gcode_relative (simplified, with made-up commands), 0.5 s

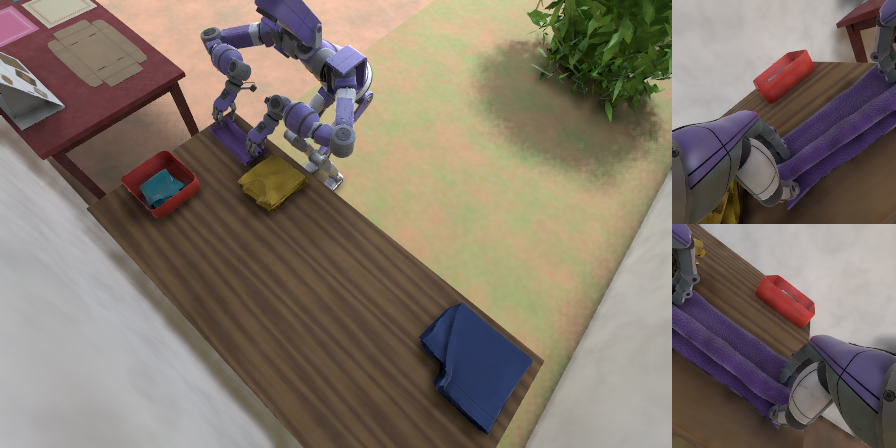R 505 -106 27, 13 1 -99, 99 5 13, 34, tips 15 22 124, 21 71 125, 4 71 125, -12 67 122. L 508 102 29, 14 -1 -99, -99 7 -14, 33, tips 15 -23 124, 21 -70 125, 4 -71 125, -12 -68 122. Base. Camera 977 944 1196, -35 -28 -89, -70 71 6

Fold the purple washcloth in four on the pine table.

T1 G91 G1 X-9.9 Y-0.1 Z0.1 A0.0 B0.0 C0.0 S31.6
T1 M100 (thumb) 0.6 2.0 -0.1
T1 M100 (index) 0.3 -2.1 0.1
T1 M100 (ring) -0.2 1.1 -0.1
T2 G91 G1 X-10.3 Y-0.1 Z-1.1 A0.0 B0.0 C0.0 S31.6
T2 M100 (thumb) 0.0 -1.7 -0.3
T2 M100 (index) 0.0 1.0 0.1
T2 M100 (middle) 0.1 1.1 -0.1
